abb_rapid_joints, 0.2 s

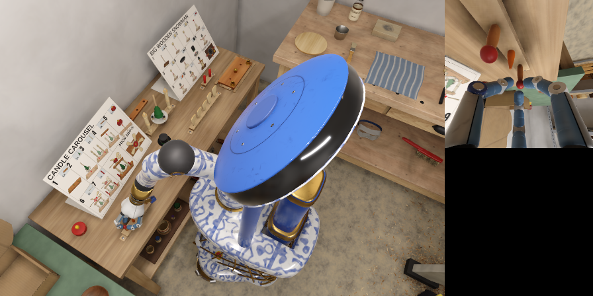R joints -61 29 -31 134 111 34 164, 384 312 69, 21 54 -82, -66 70 29, 19, tips 0 -19 145, 15 9 144, -15 8 144. Torso joints 539. Base. Camera -130 453 1281, 25 -45 -86, -87 -48 0
MoveAbsJ [-60.7,29.4,-30.7,134.2,110.7,34.4,163.9], vmax, fine, tool0;
g_MoveTo 19.0;
Set_thumb [0.0,-18.7,144.9];
Set_index [14.7,8.6,144.2];
Set_middle [-14.5,8.5,144.4];
Set_torso [539.3];
Set_base [0.0,0.0,0.0];

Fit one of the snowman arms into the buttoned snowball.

MoveAbsJ [-61.3,30.5,-31.0,133.8,111.8,35.0,163.4], vmax, fine, tool0;
g_MoveTo 15.4;
Set_thumb [0.0,-16.7,144.0];
Set_index [10.7,6.6,143.2];
Set_middle [-10.5,6.5,143.4];
Set_base [0.0,-0.1,0.0];
